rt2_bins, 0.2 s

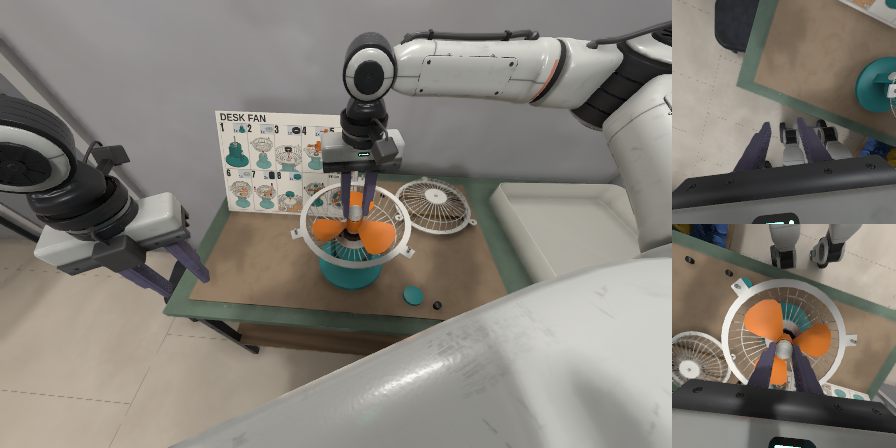R 429 -183 227, 0 0 -100, 27 96 0, 30. L 387 156 221, 0 0 -100, 7 -100 0, 49. Base. Head -21 51. Camera 140 -27 581, 58 -22 -78, -36 -93 0

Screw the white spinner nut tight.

0 128 128 128 128 128 76 255 128 128 128 128 128 128 158 128 128 128 128 128
